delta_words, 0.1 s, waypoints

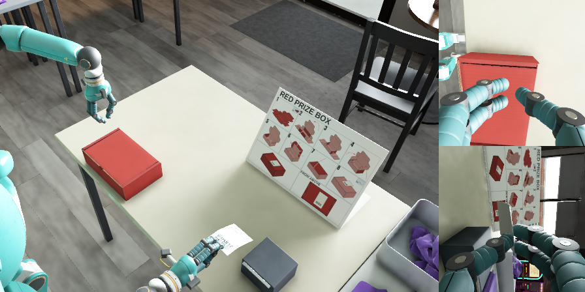R 7 955 553, 71 11 70, 8 -99 8, 0, tips 0 -5 145, 12 8 146, -12 8 146. L -388 941 1054, 2 100 -4, 70 1 72, 7, tips 0 13 146, 12 -12 146, -12 -12 146. Base. Camera 1913, 1 72 70, 100 -2 0

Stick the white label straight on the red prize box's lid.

R left 51 up 3 away 55 tipaway 1 tipright 1t500508497i500494497m500494498 L right 0 tipaway 0t500500500i500500500m500500500 B500500500
